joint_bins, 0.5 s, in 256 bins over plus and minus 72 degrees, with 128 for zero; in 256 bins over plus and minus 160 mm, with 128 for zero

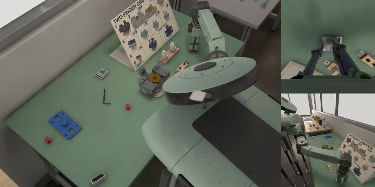R joints 81 103 -98 52 -75 92 103, 607 -553 31, 0 0 -100, -73 69 0, 28. Torso joints 610. Base. Camera -106 454 1173, 45 -39 -80, -65 -76 0

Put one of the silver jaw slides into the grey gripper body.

128 128 128 128 128 128 128 0 128 128 128 128
